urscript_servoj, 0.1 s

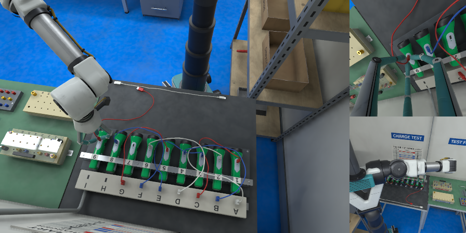R joints -32 82 -1 110 64 -68 27, 328 -597 885, -6 -13 -99, 100 -3 -6, 17, tips 0 -15 200, 13 8 200, -13 8 200. Torso joints 518. Base. Camera 668 -429 1594, -39 17 -91, 40 92 0
servoj([-0.5602, 1.4365, -0.0105, 1.9168, 1.1249, -1.1923, 0.4674])
rq_move(230)
set_thumb([0.000, -0.015, 0.200])
set_index([0.013, 0.008, 0.200])
set_middle([-0.013, 0.008, 0.200])
set_torso([0.518])
set_base([0.000, 0.000, 0.0000])

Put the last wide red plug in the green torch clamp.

servoj([-0.5752, 1.4377, 0.0081, 1.9217, 1.1270, -1.1964, 0.4685])
rq_move(227)
set_thumb([0.000, -0.017, 0.200])
set_index([0.014, 0.009, 0.200])
set_middle([-0.014, 0.009, 0.200])
set_base([0.000, 0.000, 0.0002])
